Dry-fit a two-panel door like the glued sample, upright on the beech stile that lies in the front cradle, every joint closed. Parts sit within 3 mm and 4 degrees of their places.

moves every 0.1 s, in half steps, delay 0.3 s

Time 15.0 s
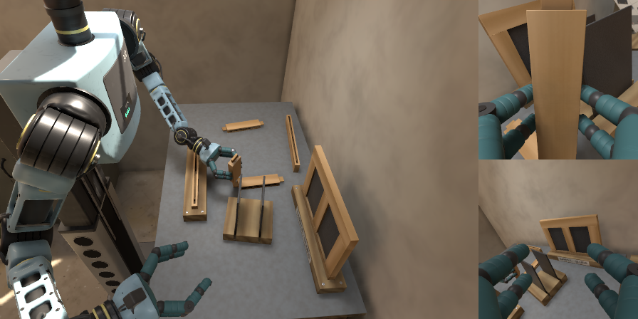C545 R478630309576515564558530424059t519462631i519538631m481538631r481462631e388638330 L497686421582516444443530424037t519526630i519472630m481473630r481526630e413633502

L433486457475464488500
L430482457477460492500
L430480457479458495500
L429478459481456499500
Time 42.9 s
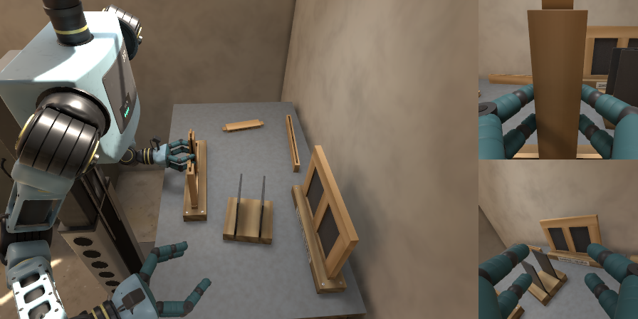C545 R478630309576515564558530424059t519462631i519538631m481538631r481462631e388638330 L460684437600500508508500400037t519526630i519473631m481473631r481526630e388634489

hold
L501502503
hold
hold
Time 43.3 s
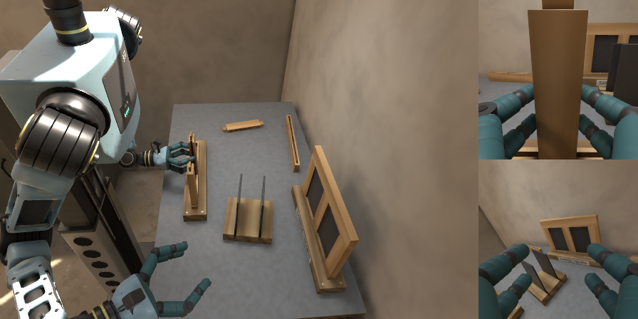C545 R478630309576515564558530424059t519462631i519538631m481538631r481462631e388638330 L460686437600500508508500400037t519526630i519473631m481473631r481526630e389635487

Lt500490497i500517495m500517495r500485495
Lt499500500i500499500m500499500r500499500
Lt500502500i500498500m500498500r500502500
Lt500504500i500496500m500496500r500504500
Lt500506500i500494500m500494500r500506500
L500502500t500507500i500494500m500494500r500507500
Lt500504500i500496500m500496500r500504500
Li500499500
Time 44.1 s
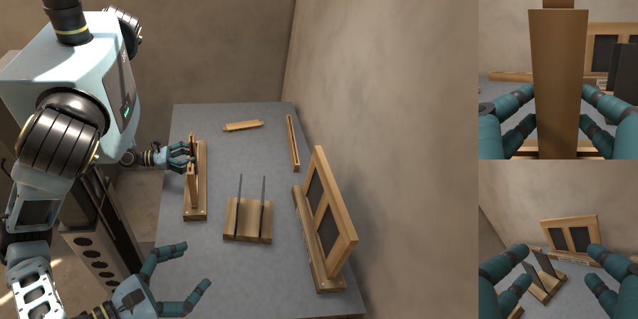C545 R478630308576515564558530424059t519462631i519538631m481538631r481462631e388638330 L460687437600500508508500400042t519529630i519470631m481470631r481529631e389635487

L497498501t500504500i500496500m500495500r500505500
L492496502i500496500
L480490501i500497500m500497500r500503500
L466484501
